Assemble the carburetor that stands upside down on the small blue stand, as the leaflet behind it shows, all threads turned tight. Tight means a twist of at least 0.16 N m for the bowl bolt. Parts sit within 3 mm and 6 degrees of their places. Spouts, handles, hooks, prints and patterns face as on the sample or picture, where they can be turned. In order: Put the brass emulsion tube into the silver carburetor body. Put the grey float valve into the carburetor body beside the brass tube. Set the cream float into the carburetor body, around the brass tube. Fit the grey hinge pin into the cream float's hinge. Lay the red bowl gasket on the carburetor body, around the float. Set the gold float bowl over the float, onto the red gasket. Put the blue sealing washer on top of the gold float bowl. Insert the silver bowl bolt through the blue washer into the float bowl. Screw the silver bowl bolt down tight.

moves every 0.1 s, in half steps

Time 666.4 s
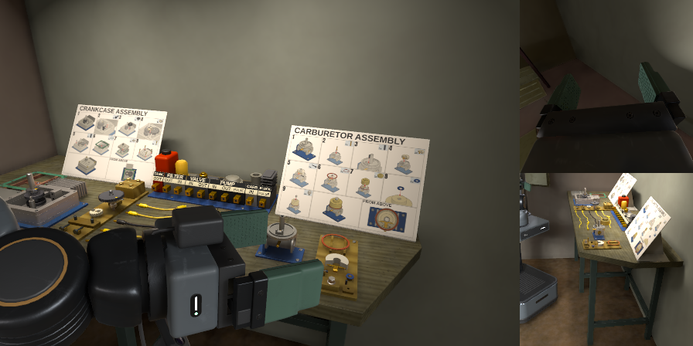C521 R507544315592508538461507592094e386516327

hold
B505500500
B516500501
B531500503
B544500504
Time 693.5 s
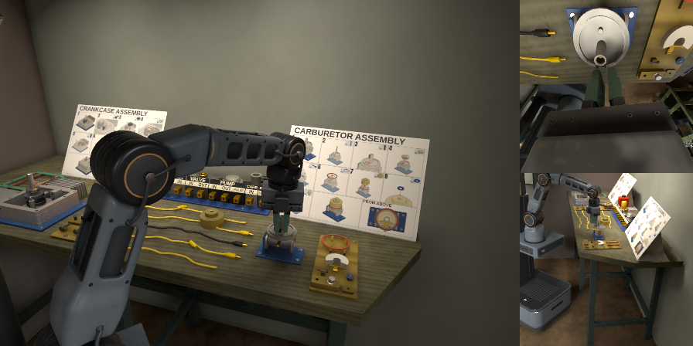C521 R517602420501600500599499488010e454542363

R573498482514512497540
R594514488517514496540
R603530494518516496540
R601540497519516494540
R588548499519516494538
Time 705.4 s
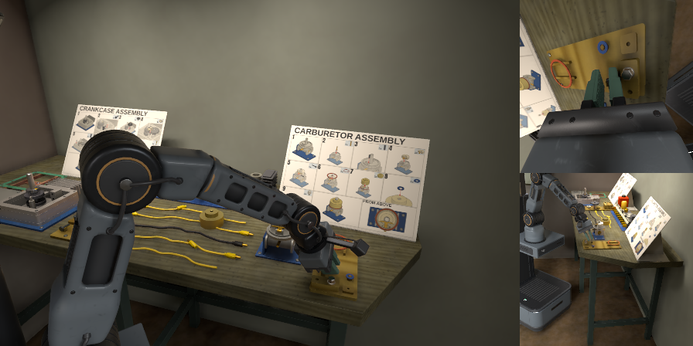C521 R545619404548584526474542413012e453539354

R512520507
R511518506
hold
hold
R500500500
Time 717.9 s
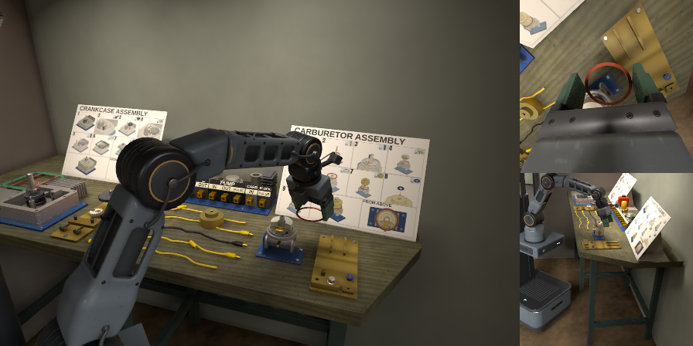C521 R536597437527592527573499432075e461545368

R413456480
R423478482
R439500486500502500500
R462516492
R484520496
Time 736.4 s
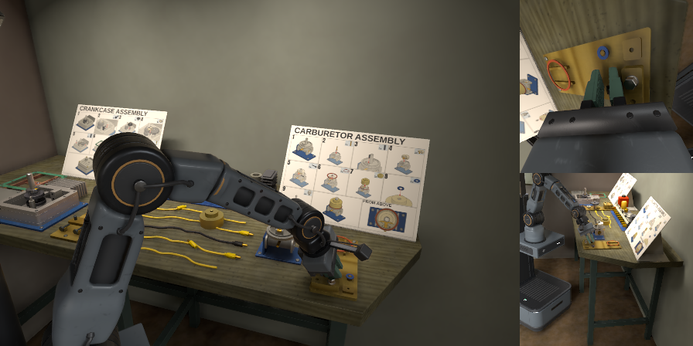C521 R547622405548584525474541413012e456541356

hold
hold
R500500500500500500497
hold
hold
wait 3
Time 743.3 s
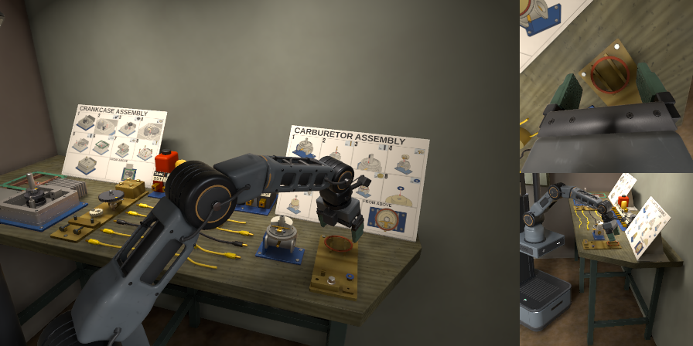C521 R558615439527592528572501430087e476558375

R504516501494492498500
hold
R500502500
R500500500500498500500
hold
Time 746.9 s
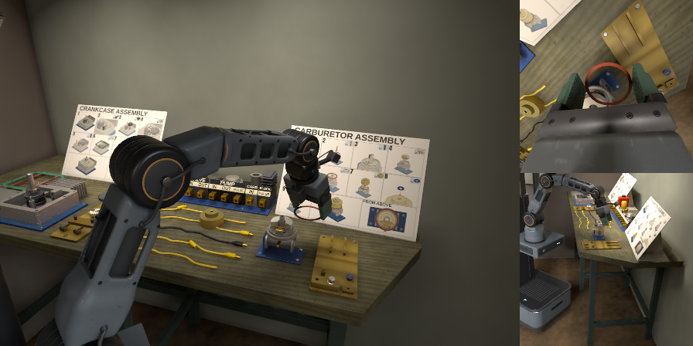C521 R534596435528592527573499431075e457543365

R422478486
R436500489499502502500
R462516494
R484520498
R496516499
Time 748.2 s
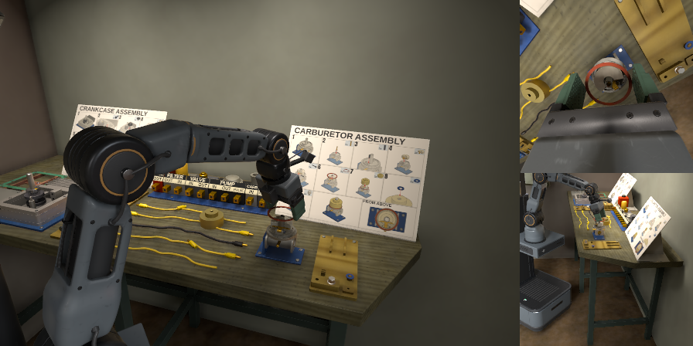C521 R519597433527593527572499431075e448539359

R502534501494500504500
R501542503493500506500
R501538503493500506500
R500526500494500504500
R500514500
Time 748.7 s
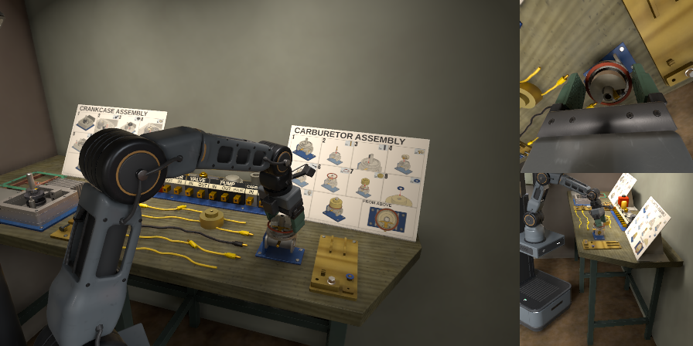C521 R520606433522595521572499431075e451541363

R500510500
R498506499
R497504497
R499502497507500494500
R500502500512500490500
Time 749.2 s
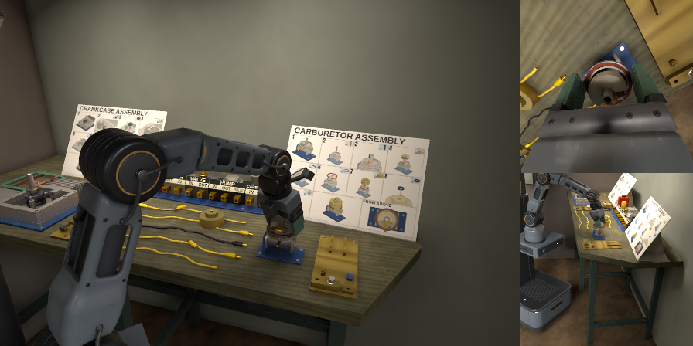C521 R519608433524594523572498431075e450540362

R498500499509500493500
hold
R500500500
hold
hold
R500500500500500500509
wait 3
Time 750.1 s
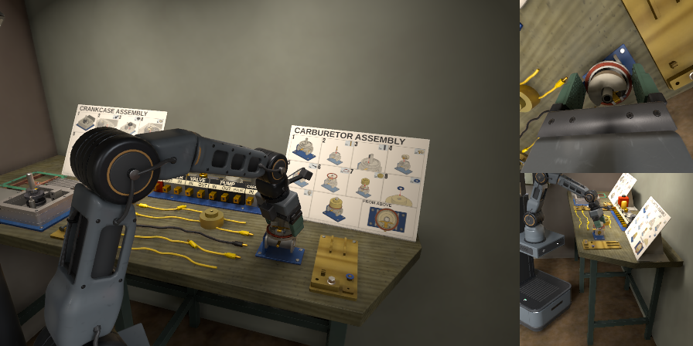C521 R519608433527593527572499431076e449540361

hold
hold
hold
hold
R500490500
R500476500
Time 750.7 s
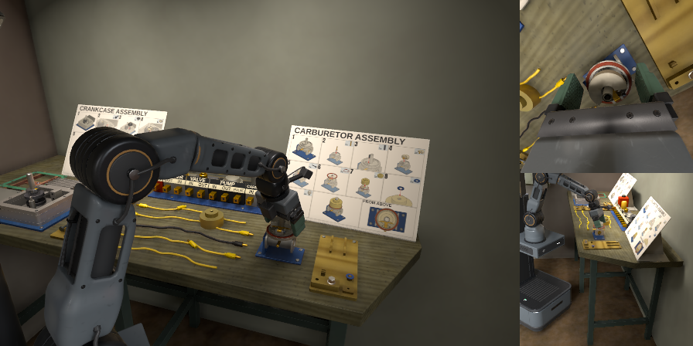C521 R519606433527593526572499431084e449539360

R495454502500496500500
R488440510500490500500
R467440524501486498500
R445454539502484501472
R427476552502480501500
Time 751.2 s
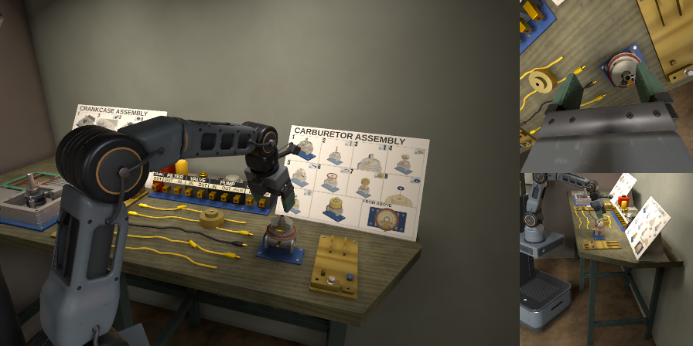C521 R510593440524592530579499439084e446538359

R419498557500480500500
R416516558500480500500
R418526559502480501500
R419534557502478501500
R419538555502478501500
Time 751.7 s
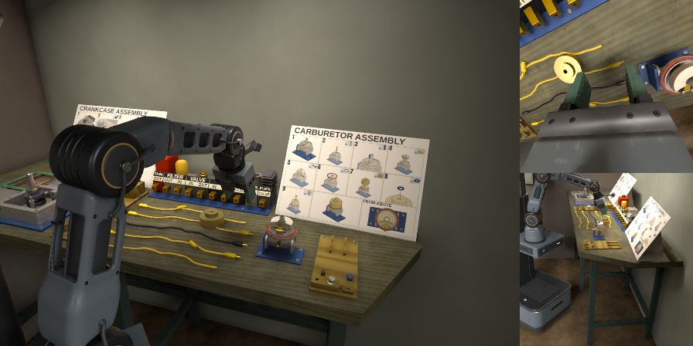C521 R488599456518592535590499456056e442539362

R419540555502480501500
R425542553502480501500
R434540546502482501500
R445536537502484501500
R462524526502488501500
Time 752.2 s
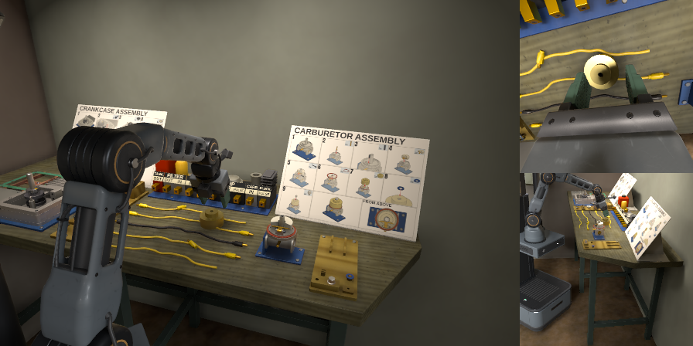C521 R470609468512592538596499472056e440541370

R477514517
R489506507500498500500
hold
hold
R500500500
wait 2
R502508501500500500497
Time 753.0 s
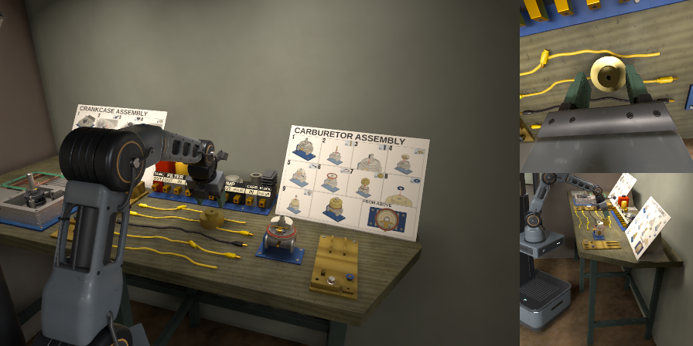C521 R467610470511592539596499473056e440541372

R501516503
R501524503503500499500
R500528504
R501526503500500500497
R501518503
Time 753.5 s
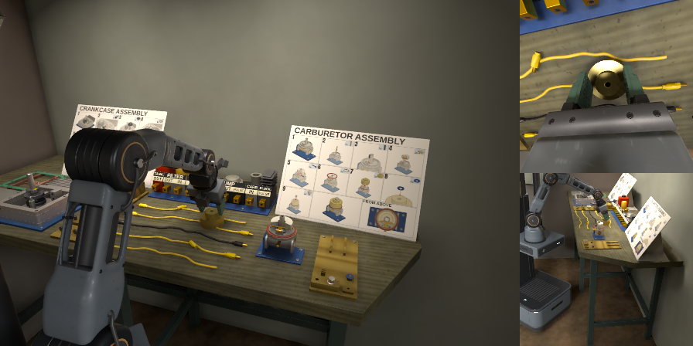C521 R468617470511591539596499474050e441542374

R502508501
hold
R500500500
R500500500500500500497
hold
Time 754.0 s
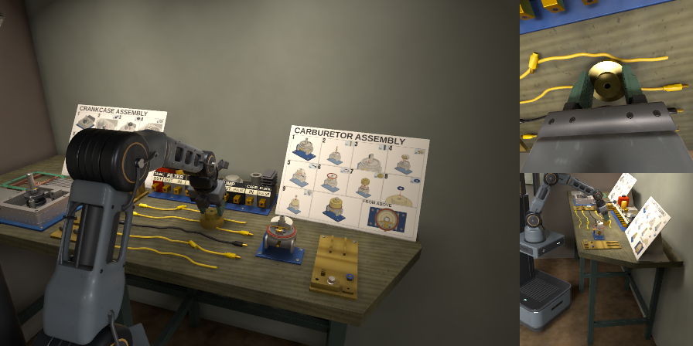C521 R468618471511591539596499473047e441543374

R500500500500500500497
hold
R500498500500500500497
hold
R500500500500500500497
hold
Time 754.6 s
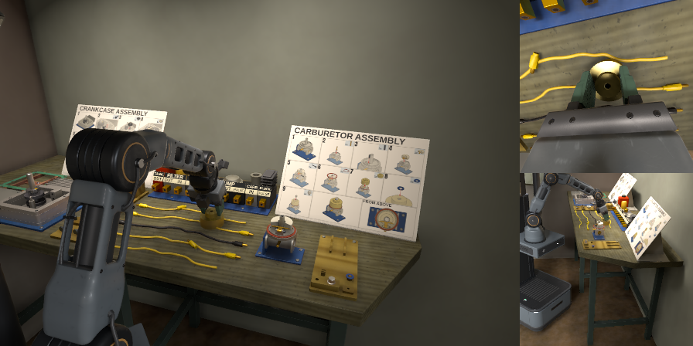C521 R468618471511591539596499473039e441543374

R500500500500500500497
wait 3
R500492500
R503480497
R515468489500504500500
R530460477500508500500
R547452466500512500500
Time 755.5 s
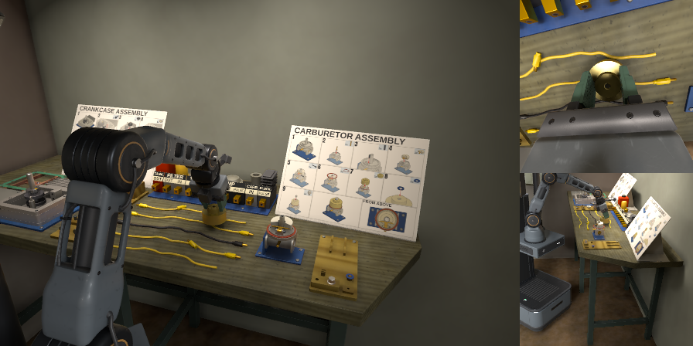C521 R471612468513591539596499471039e441541371

R562446455500518500500
R570444449500520500500
R571444448500520500500
R573446446500522500500
R576450445500522500500
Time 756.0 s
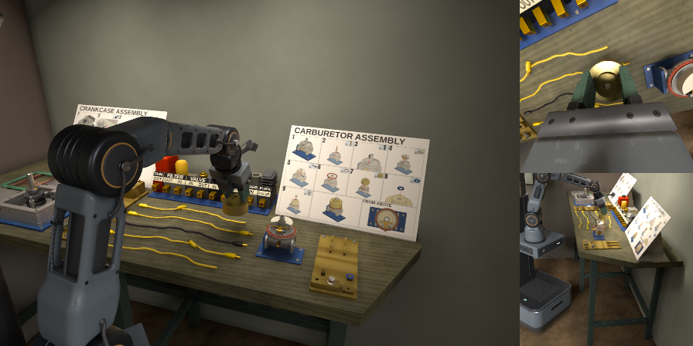C521 R489597455519591536589500454039e442539362

R577454443498520499500
R577454443499520497500
R577460443501522498500
R577468443500522500500
R571482448500518500500
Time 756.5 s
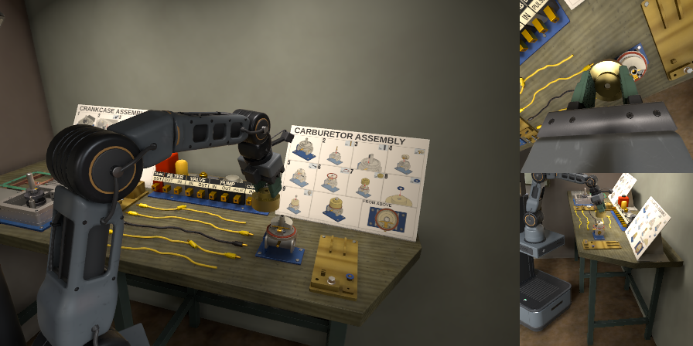C521 R511585439526591531578500437039e444538357

R557498457498514499500
R533512474498510499500
R515518489500506500500
R505512498
hold
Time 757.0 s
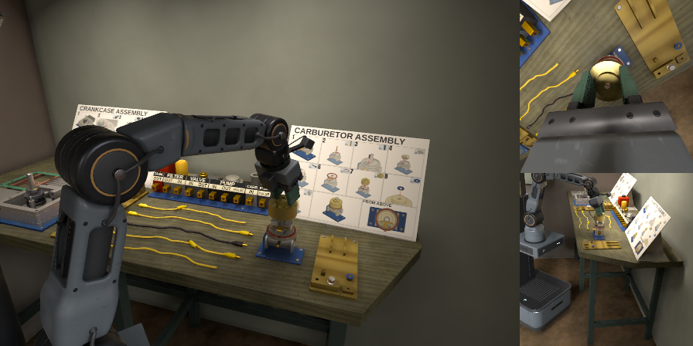C521 R519587432528591529572499431039e446538357

hold
R498500499
hold
R500500500
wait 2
R500508500
R500520500
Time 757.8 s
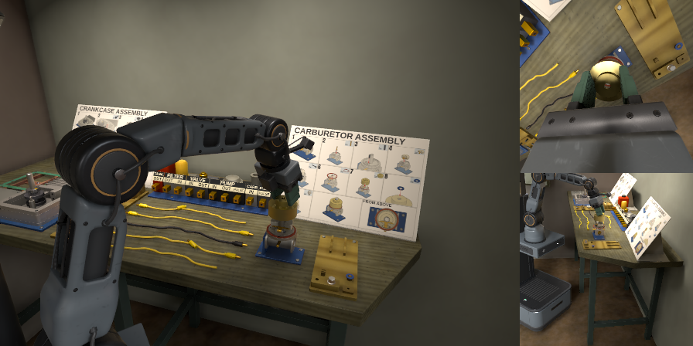C521 R519588433528591529572499431039e446538357

R500534500
R500540500
R500538500
R498530499
R498518499
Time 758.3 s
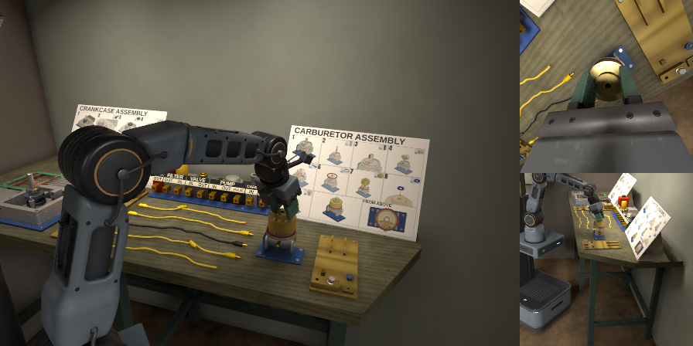C521 R519598433528591529572499431039e446538358

R500510500
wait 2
R500500500
hold
R500500500500500500509
hold
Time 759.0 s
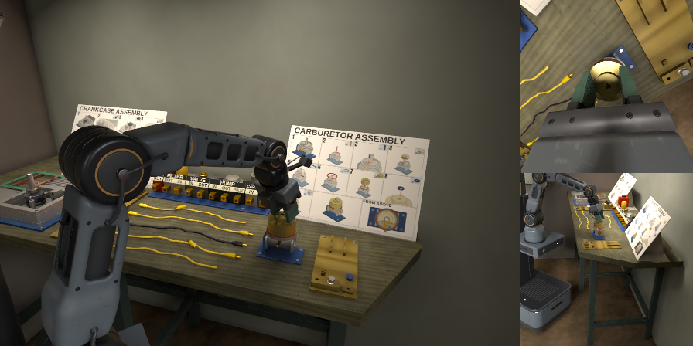C521 R519599433528591529572499431040e447538358

hold
hold
hold
hold
R500490500
R503478499
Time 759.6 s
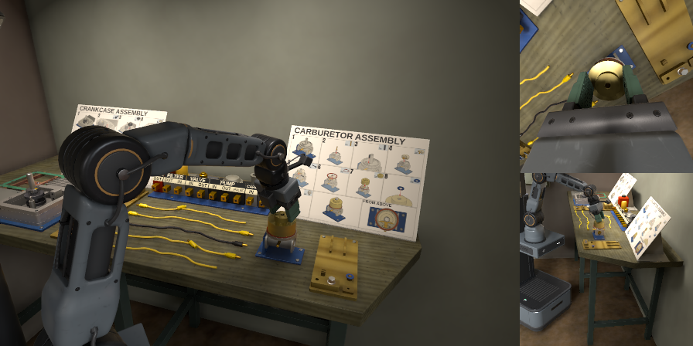C521 R519598433528591529572499431048e447538358

R508464495500502500500
R520460486500506500480
R541476470500510500500
R561500457500514500500
R575520447499516502500
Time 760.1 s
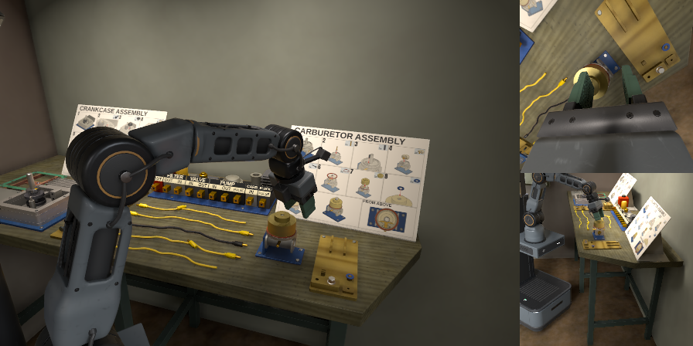C521 R529593425530592527566500425042e449539357

R579532444498518499500
R579542444498518499500
R574548445500518500500
R573554448500518500500
R567558452498518499500
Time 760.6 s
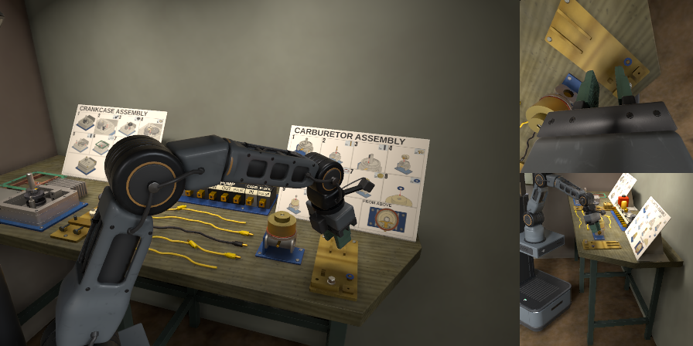C521 R550605410534592520553500415028e459542359

R555556461498516499500
R542552469500514500500
R524540481500510500500
R512528492498506499500
R503514497
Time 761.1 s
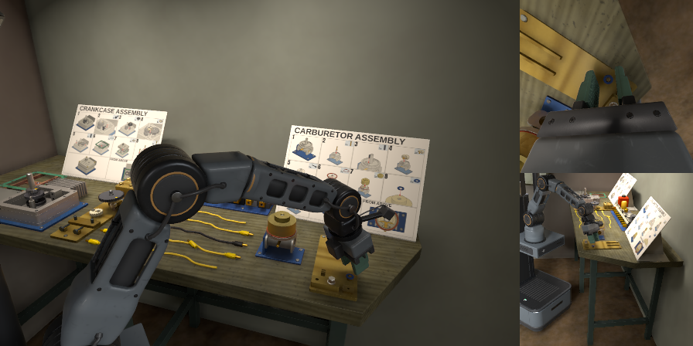C521 R558617404535592516544499410028e467546360

hold
hold
hold
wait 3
R502510501499500502497
R503522503501500503496
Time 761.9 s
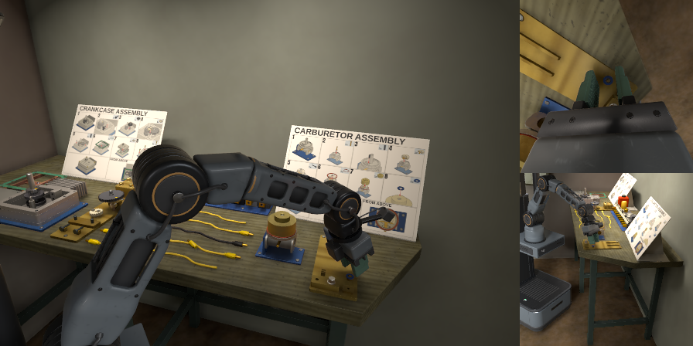C521 R558618404535592516544499410028e468546360

R503526503
R504522501
R502514501
hold
hold
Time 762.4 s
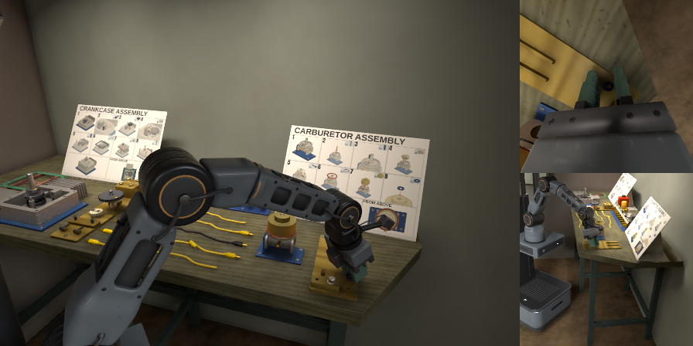C521 R559622405534592517544500410024e470548361

R500498500500500500497
R500500500500500500496
R500500500500500500497
hold
R500500500500500500497
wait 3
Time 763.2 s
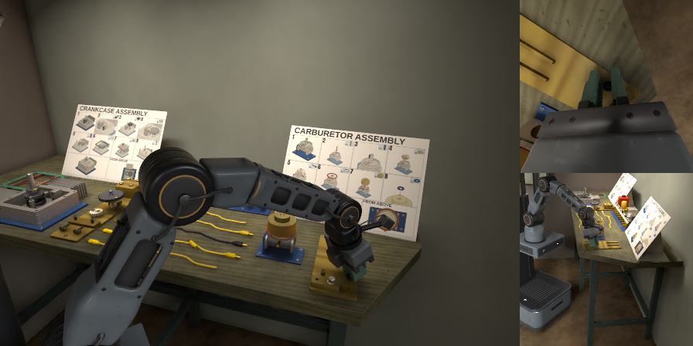C521 R559622405534592517544500410017e470548361

R500490500
R497478501
R492464505500498500500
R482456513500494500500
R465448525500490500500
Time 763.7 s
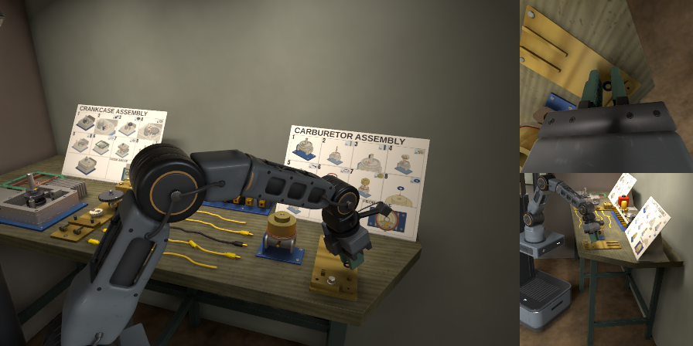C521 R556614407534592518547500412017e467546361

R450442537500486500500
R438442545500482500500
R433444548500482500500
R430448551500482500500
R429454552500482500500
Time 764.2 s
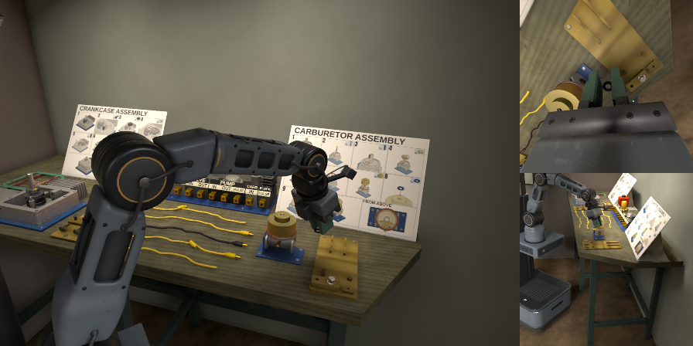C521 R538598420531592523561499421017e455541359

R427460554499482502500
R427466552499484502500
R435476548502486501500
R445490539502488501500
R465504525499490502500
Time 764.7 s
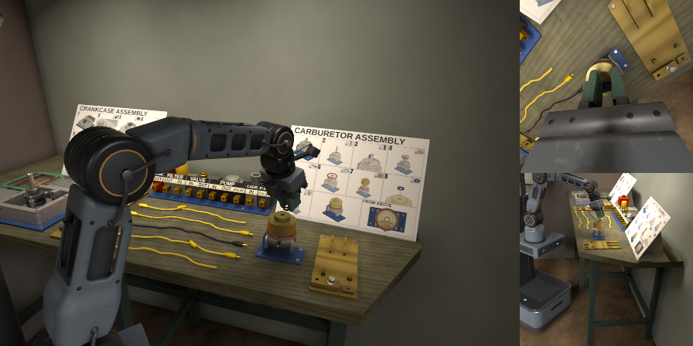C521 R521592432528592527571499429017e448539359

R482514513499494502500
R494512504
hold
R500500500
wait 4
R500506500
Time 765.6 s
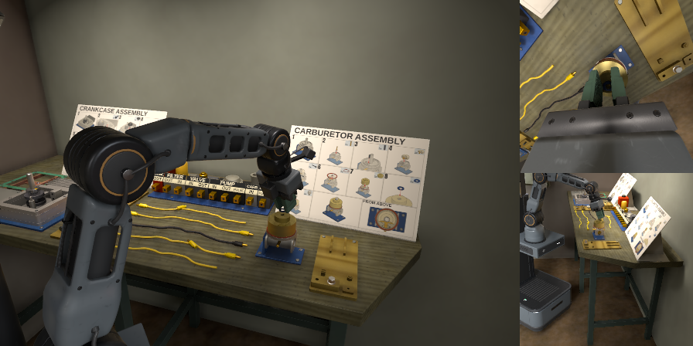C521 R520594433526593527572500431017e448539359

R500510500501500498500
R500512500
R500508500
R502506501
hold
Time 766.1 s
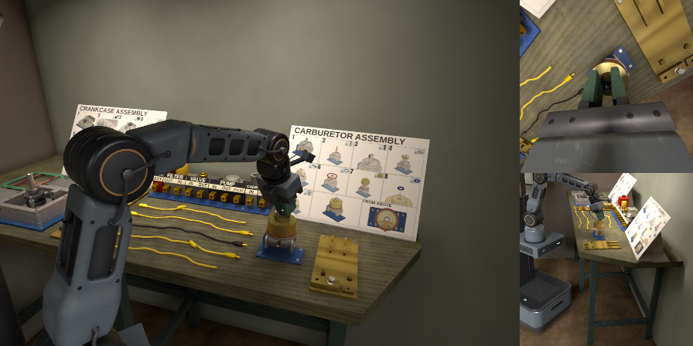C521 R520596433527592527572499431017e448539359

R500500500
hold
hold
R500500500500500500507
hold
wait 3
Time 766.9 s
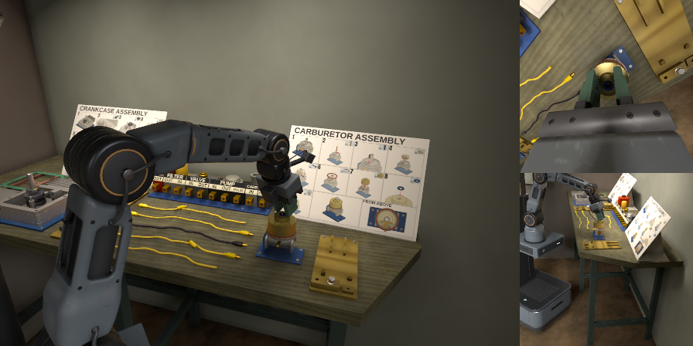C521 R520596433527592527572499431024e448539359

hold
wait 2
R501488498
R501476496499498502500
R511474483497494503500
R523482466492488505503
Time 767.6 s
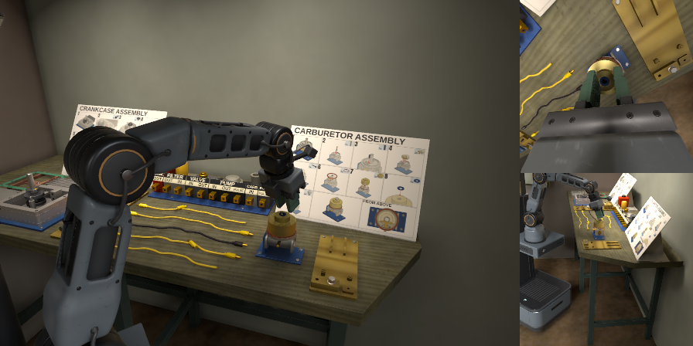C521 R521593432526593527573499432024e448539358

R537504446486480508500
R545530431481476510500
R547546426479474509500
R548554424479472511500
R547556426479472511500
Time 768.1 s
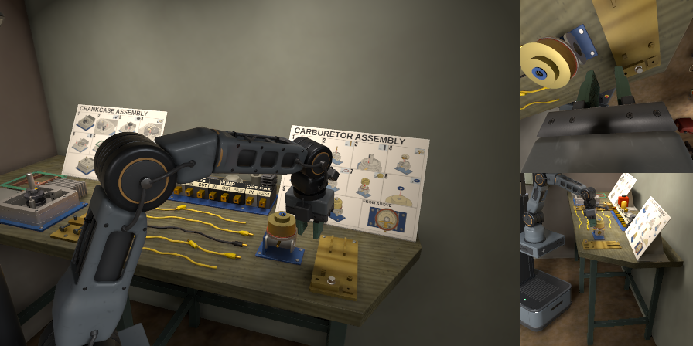C521 R533602411510599514588498453027e456541359

R546558428479472511500
R541554436481474510500
R535548447484478509500
R523532462488484504500
R513520477493490502500
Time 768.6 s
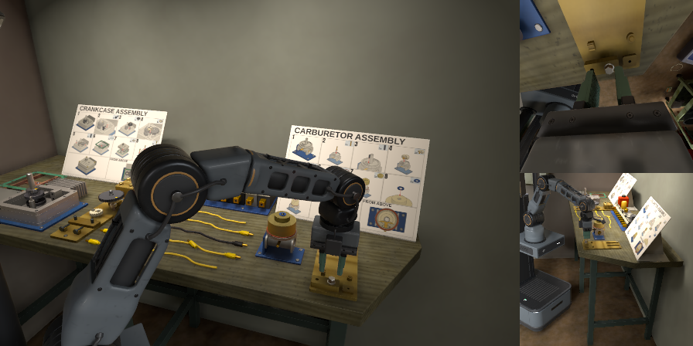C521 R542614397501600500596499472027e467546360

R506508489
R503502497
hold
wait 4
R500508500499502502495
R500514500
